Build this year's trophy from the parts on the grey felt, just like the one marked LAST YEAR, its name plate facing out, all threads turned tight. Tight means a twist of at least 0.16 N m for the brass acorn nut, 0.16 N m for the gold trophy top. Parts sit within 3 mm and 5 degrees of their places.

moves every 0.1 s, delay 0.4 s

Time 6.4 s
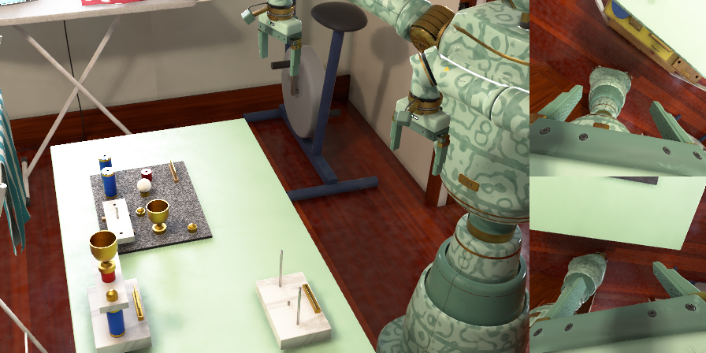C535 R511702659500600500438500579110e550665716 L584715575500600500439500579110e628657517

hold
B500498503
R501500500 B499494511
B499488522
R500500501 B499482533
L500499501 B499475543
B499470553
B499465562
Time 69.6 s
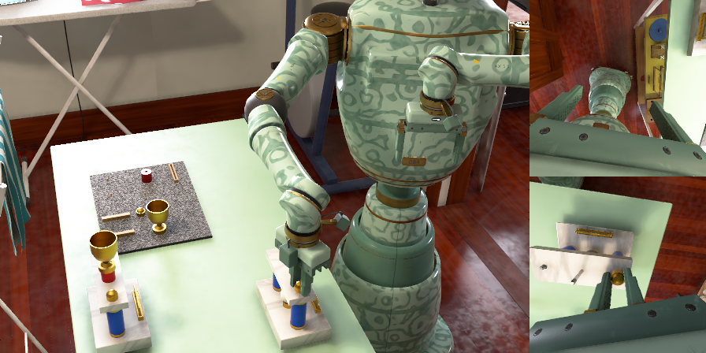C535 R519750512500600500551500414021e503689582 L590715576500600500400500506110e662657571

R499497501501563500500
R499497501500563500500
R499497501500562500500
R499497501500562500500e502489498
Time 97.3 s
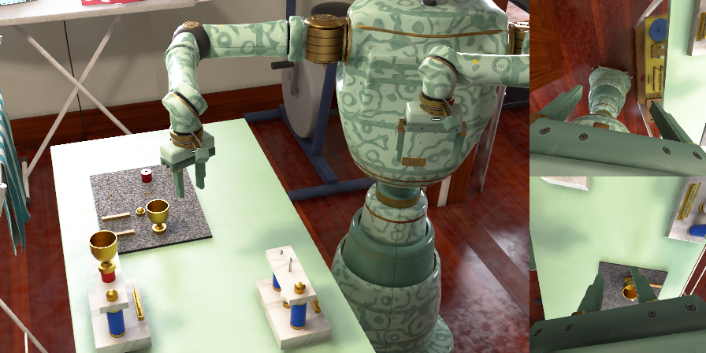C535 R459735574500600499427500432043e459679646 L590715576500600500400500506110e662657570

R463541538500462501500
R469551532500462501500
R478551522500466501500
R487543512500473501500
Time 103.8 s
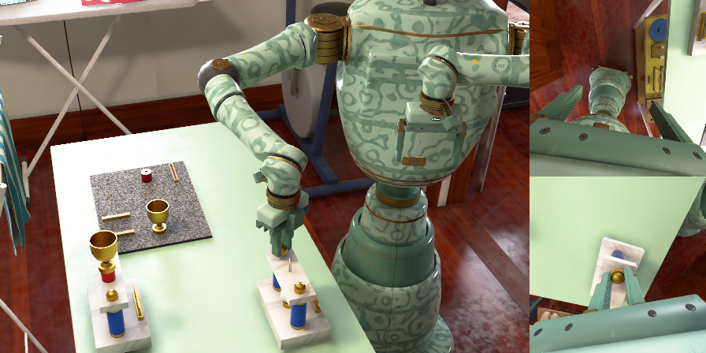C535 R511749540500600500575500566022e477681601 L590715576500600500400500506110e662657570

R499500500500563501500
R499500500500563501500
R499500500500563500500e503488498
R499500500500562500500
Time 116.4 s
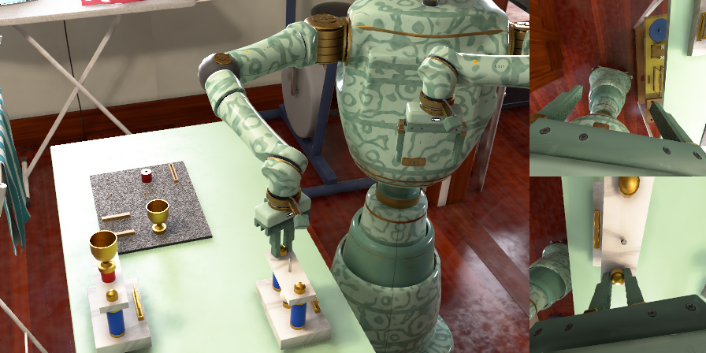C535 R511750540500600500419500441021e478677601 L590715575500600500400500506110e662657570

R500498501500563500500
R500498500499562500500e504486498
R500498500499562500500
R500497500499559500500
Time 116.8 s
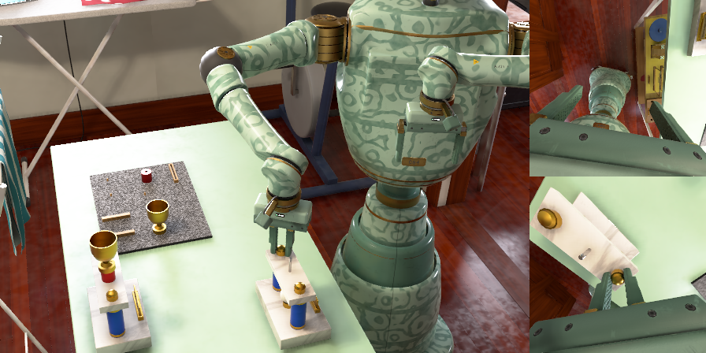C535 R511751540500600500407500538021e479673600 L590715576500600500400500506110e662657570

R500497500499544500500
R500497500499521500512
R500497500500486500500
R500499501500455500500
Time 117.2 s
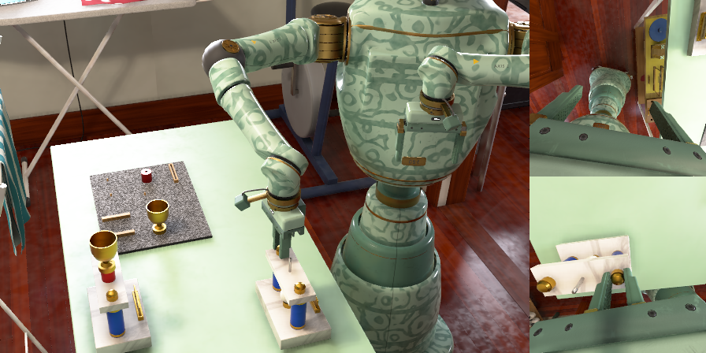C535 R511751540500600500471500596021e480668599 L590715576500600500400500506110e662657570

R500501501500440500500
R500501501500437500500
R500500501500437500500e497508502
R500500501500438500500
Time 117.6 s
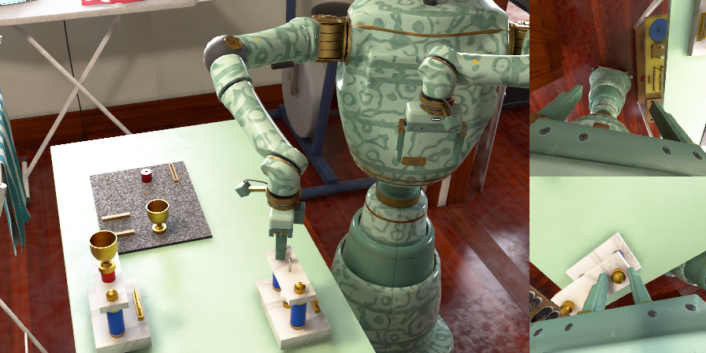C535 R511750540500600500502500600033e481667599 L590715576500600500400500506110e662657570

R501500501500438500500
R500500501500438501500
R500500500500438500500
R500500500500438500500
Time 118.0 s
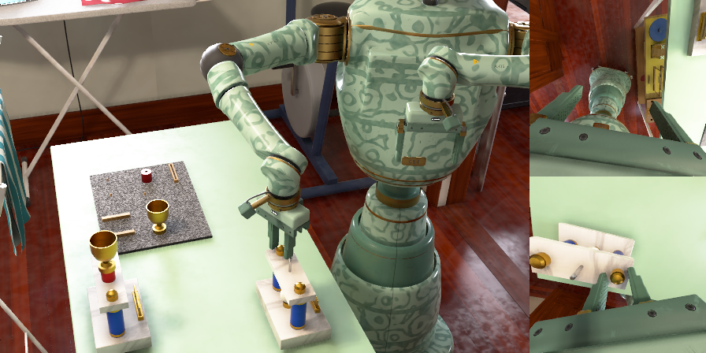C535 R511750540500600500424500565033e479672600 L590715576500600500400500506110e662657570

R500500501500437500500e498506502
R500499501500438500500
R501499500500438500500
R501500500500438500500
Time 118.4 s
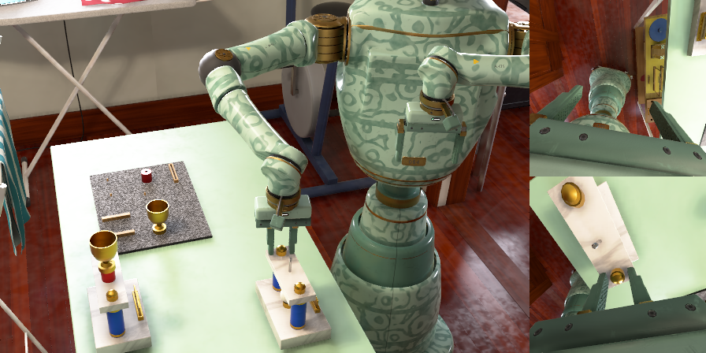C535 R511750540500600500402500482033e478676601 L590715576500600500400500506110e662657570

R501500501500438500500
R500500501500438500500
R500500500499438500500e500505500
R500500500499438500500
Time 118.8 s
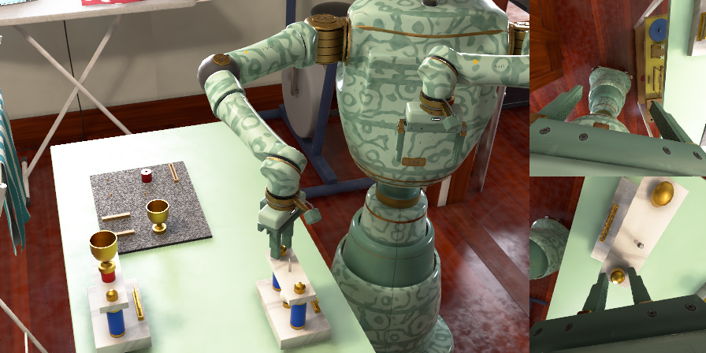C535 R511750540500600500444500417033e477679601 L590715576500600500400500506110e662657570

R500499500500438500500
R500500501500437500500
R501500500500437500500
R501500501500438500500
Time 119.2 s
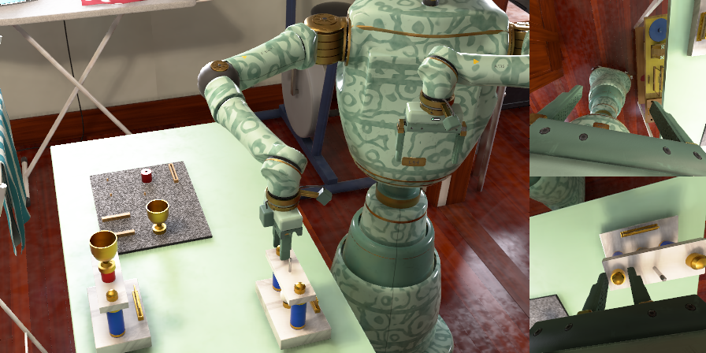C535 R511750540500600500530500405033e477683602 L590715576500600500400500506110e662657570

R501500501500438499500e500506501
R501499501499442499500
R500499500499463500500
R500499500500485500500
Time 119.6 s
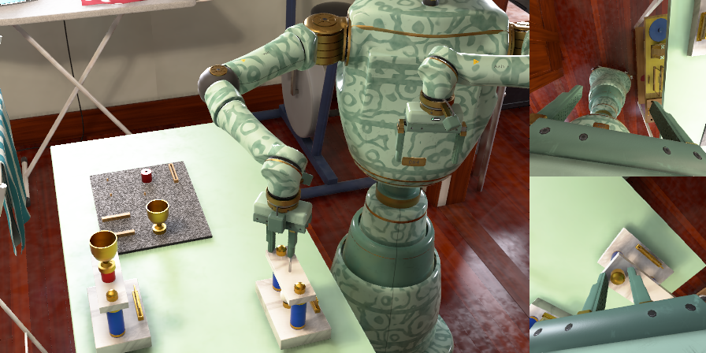C535 R511750540500600500593500464033e477686602 L590715576500600500400500506110e662657570

hold
hold
R500500501500525500467
R500500501500550500500
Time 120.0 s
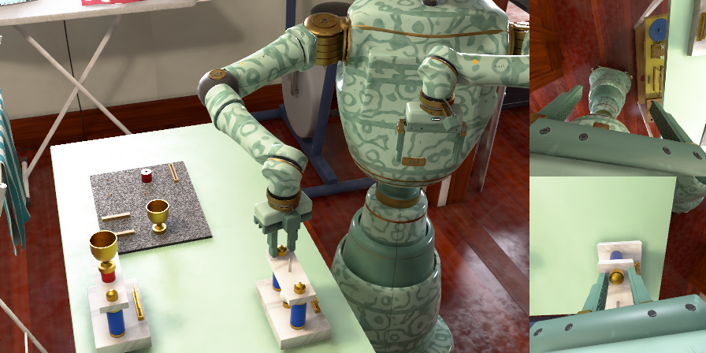C535 R511750540500600500588500548033e477688602 L590715576500600500400500506110e662657570

R500499500500562500500
R501499501500563500500
R501499501500563501500e500489499
R500499501500562501500
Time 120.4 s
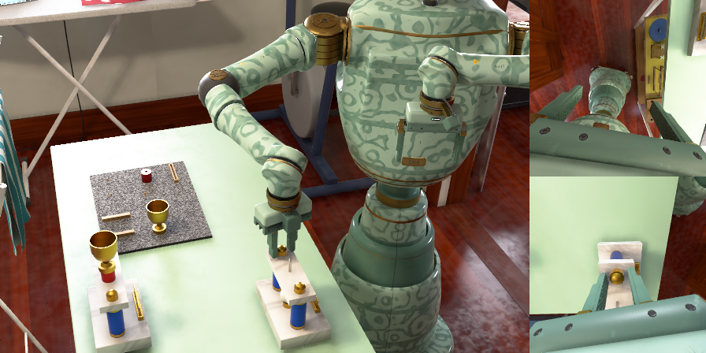C535 R511750540500600500592500540025e477688602 L590715576500600500400500506110e662657570

R500499501500562500500
R500499501500562500500
R500499501500563500500
R500499501500563500500
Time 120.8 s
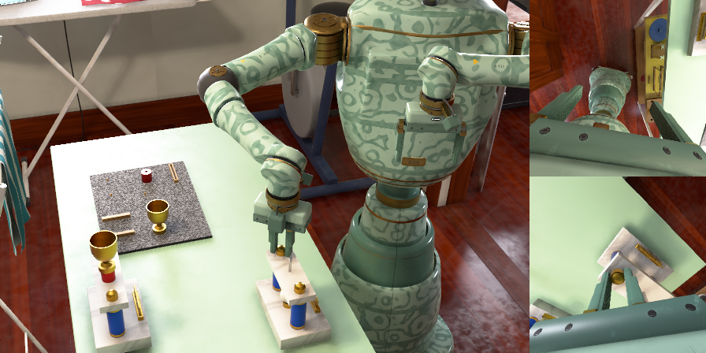C535 R511750540500600500588500453022e477685602 L590715576500600500400500506110e662657570

R500499501500562500500e502489497
R500499501500562500500
R500499501500562500500
R500499501500563500500
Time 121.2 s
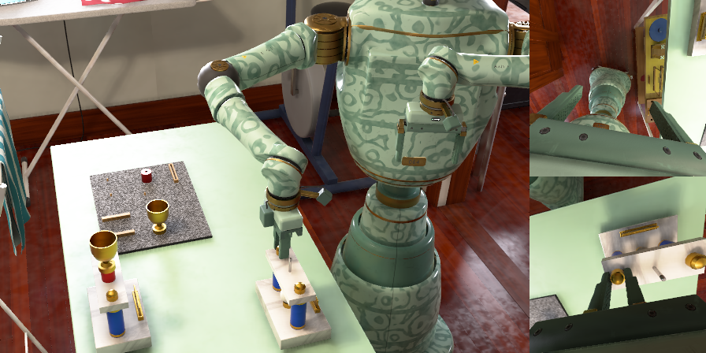C535 R511750540500600500519500402022e477682602 L590715576500600500400500506110e662657570

R500498501500562500500
R500498501500562500500
R500498501500562500500e503488497
R500498500500562500500
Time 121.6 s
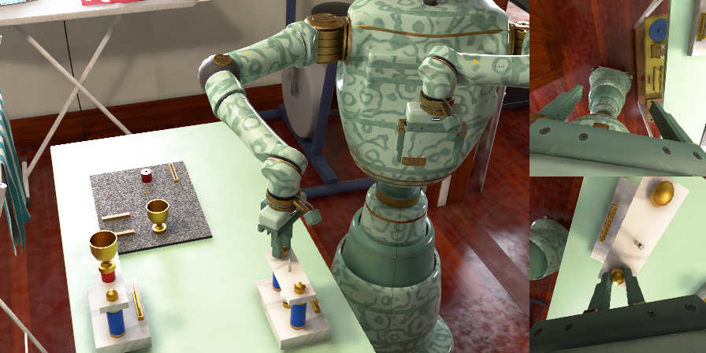C535 R511751540500600500434500425022e478678601 L590715576500600500400500506110e662657570

R500498500500562500500
R500498500499562500500
R500498500499563500500
R499498500500560500500
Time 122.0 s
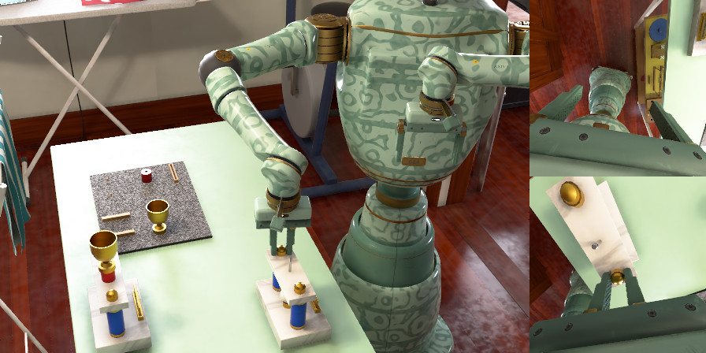C535 R511751540500600500400500504022e478675600 L590715576500600500400500506110e662657570

R499498500500543500500
R499498500500520500511
R500498500500486501500e500498501
R500499501500456501500
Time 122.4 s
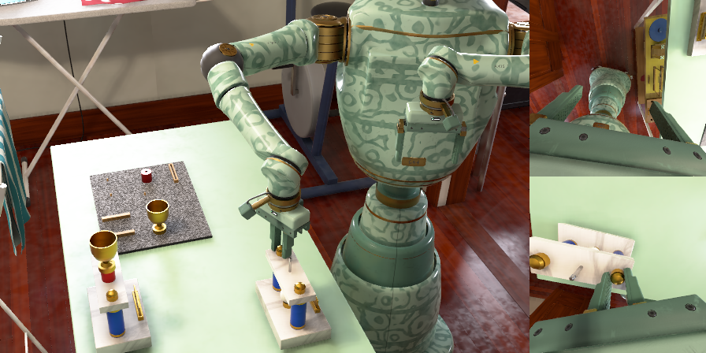C535 R511751540500600500441500581022e479671599 L590715576500600500400500506110e662657570

R501500501500440500500
R501500501500437500500
R500500501500438500500
R500500501500438500500e498508501
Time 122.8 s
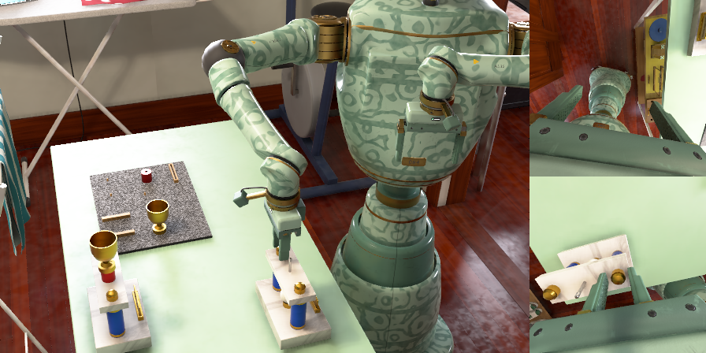C535 R511750540500600500467500595033e480669599 L590715576500600500400500506110e662657570

R500500501500437500500
R500500501500438500500
R500500501500438500500
R500500500500438500500
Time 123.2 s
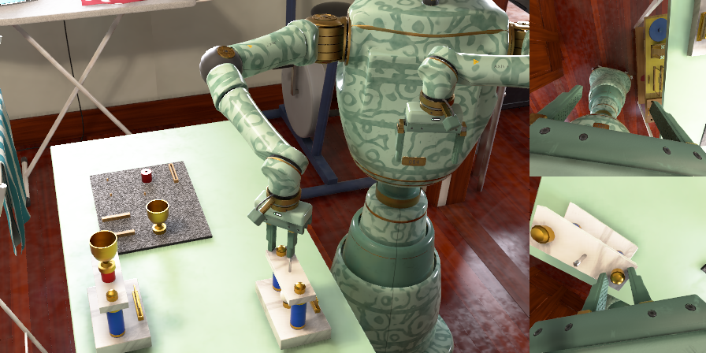C535 R511750540500600500407500536033e478674600 L590715576500600500400500506110e662657570

R500499500500438500500e500506500
R501500500500438500500
R501500501500438500500
R500500501500438500500
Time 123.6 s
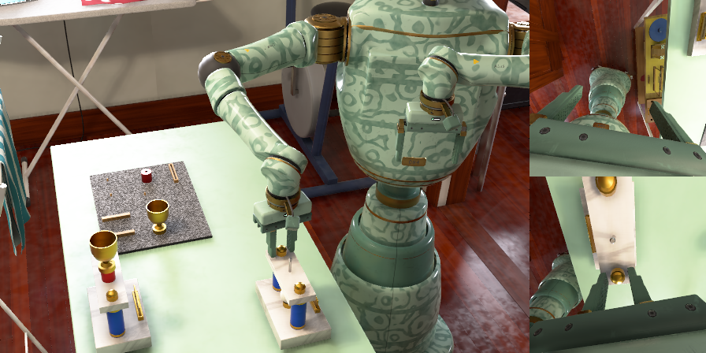C535 R511750540500600500414500449033e477678601 L590715576500600500400500506110e662657570

R500499500500438500500
R500500500499437500500e500506500
R501500500499437500500
R500499501499438500500
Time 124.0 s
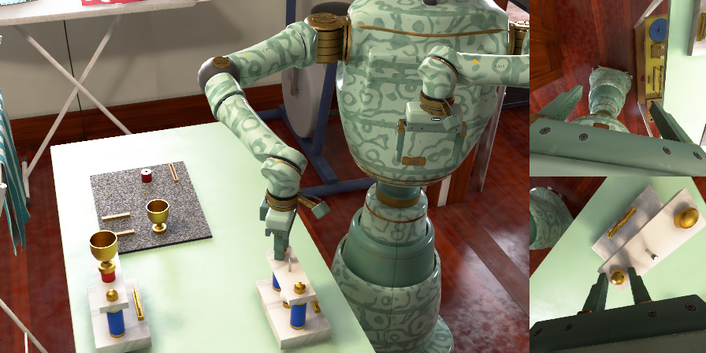C535 R511751540500600500486500401033e477681601 L590715576500600500400500506110e662657570

R500499501500438500500
R500500501500438500500
R501500500500438500500
R501500500500441500500e500506501
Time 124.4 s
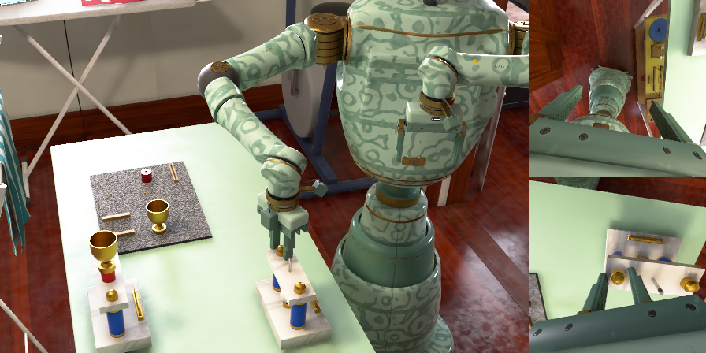C535 R511751540500600500561500420033e477684602 L590715576500600500400500506110e662657570

R501500500500457500500
R501500500500479499467
R500500501500514500500
R501499501500544500500
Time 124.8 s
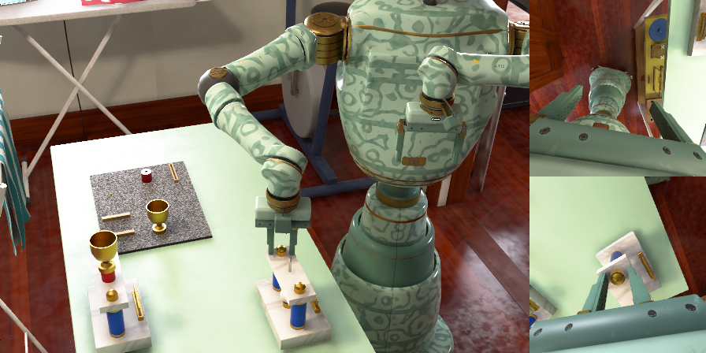C535 R511750540500600500600500509033e477688602 L590715576500600500400500506110e662657570

R501499501500560500500
R501499501500563500500e499490500
R501499501500563500500
R501499501500563500500
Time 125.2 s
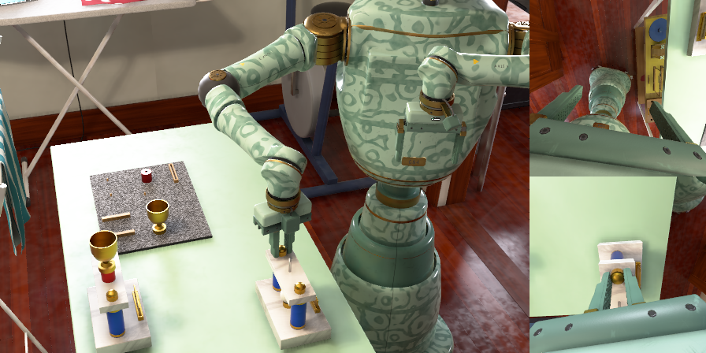C535 R511750540500600500592500538021e477688602 L590715576500600500400500506110e662657570

R501499501500563500500
R501499501500562500500
R501499501500562500500
R501499501500562500500e501489498
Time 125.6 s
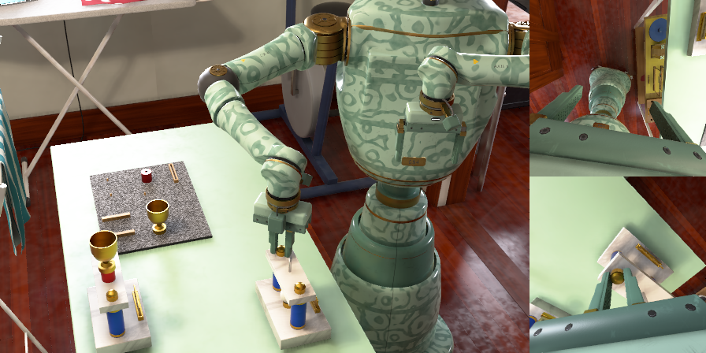C535 R511751540500600500589500455021e477685602 L590715576500600500400500506110e662657570

R501499501500562500500
R501499501500562500500
R501498501500562500500
R501498501500562500500
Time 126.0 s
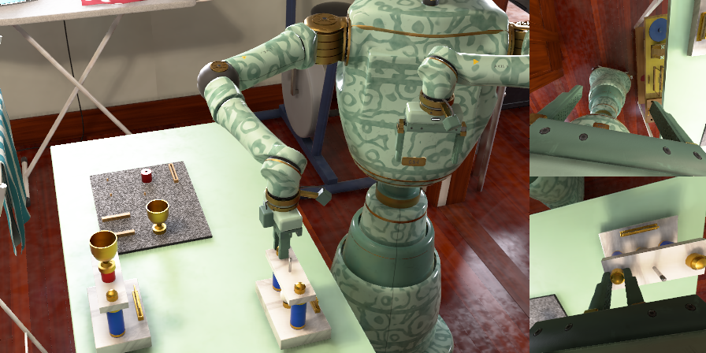C535 R511751540500600500531500405021e477683602 L590715576500600500400500506110e662657570

R500498500500561500500
R500498500500562500500e503488497
R500498500500562500500
R500498500500562500500
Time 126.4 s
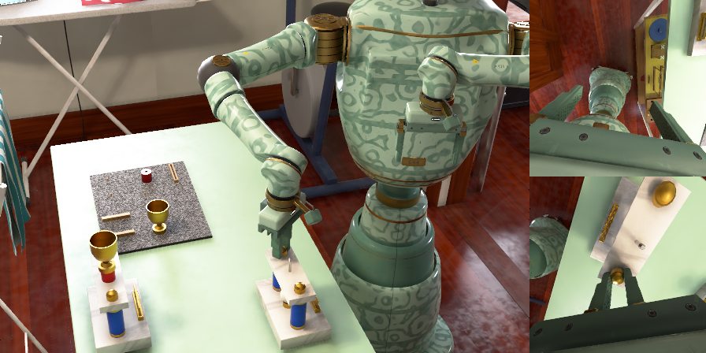C535 R511751540500600500436500423021e477679601 L590715576500600500400500506110e662657570

R500498500500562500500
R500498500500562500500
R500498499500562500500
R499498499500558500500e504487498
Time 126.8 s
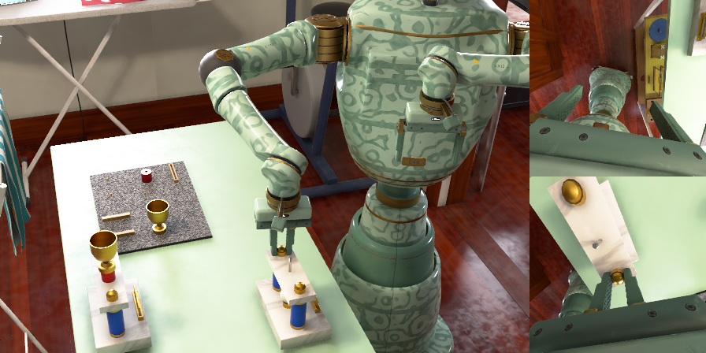C535 R511751540500600500400500501021e478675600 L590715576500600500400500506110e662657570

R499497500499538500500
R500498500
R501498500500503501500
hold
